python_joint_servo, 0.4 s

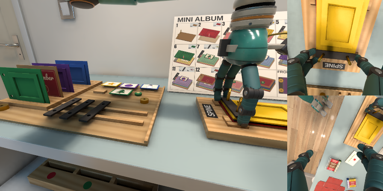R joints 103 73 -62 116 105 -98 28, 422 -194 1030, 0 0 -100, 75 66 0, 114, tips 0 -66 145, 12 65 147, -12 65 147. L joints 100 36 -71 88 86 -88 91, 506 11 899, 3 -2 -100, -95 -32 -2, 93, tips 0 58 145, 12 -55 146, -12 -49 147. Torso joints 441. Base. Head 30 21. Camera 185 46 1019, 81 47 -36, 50 -87 0
right.servo_j([1.801, 1.270, -1.078, 2.028, 1.840, -1.710, 0.487])
right.gripper.move(0.114)
right.move_thumb(0.000, -0.066, 0.145)
right.move_index(0.012, 0.065, 0.147)
right.move_middle(-0.012, 0.065, 0.147)
left.servo_j([1.744, 0.630, -1.245, 1.531, 1.496, -1.544, 1.592])
left.gripper.move(0.093)
left.move_thumb(0.000, 0.058, 0.145)
left.move_index(0.012, -0.055, 0.146)
left.move_middle(-0.012, -0.049, 0.147)
torso.move(0.441)
base.move(0.000, 0.000, 0.000)
head.move(0.523, 0.365)

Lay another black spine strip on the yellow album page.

right.move_thumb(0.000, -0.066, 0.146)
right.move_index(0.012, 0.066, 0.147)
left.gripper.move(0.091)
left.move_index(0.012, -0.055, 0.147)
head.move(0.524, 0.364)
